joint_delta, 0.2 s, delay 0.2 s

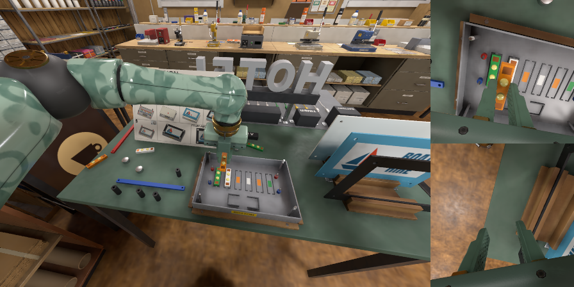R joints 112 112 -85 126 -133 133 -145, 277 -500 142, 0 0 -100, 93 36 0, 40. L joints 115 6 -104 89 133 -94 99, 473 -27 98, 0 0 -100, -15 -99 0, 17. Torso joints 258. Base. Head 0 44. Camera 182 0 447, 72 0 -69, 0 -100 0

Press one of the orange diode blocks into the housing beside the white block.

R500500500500501500500500 L450408484441450542521483 B500500500
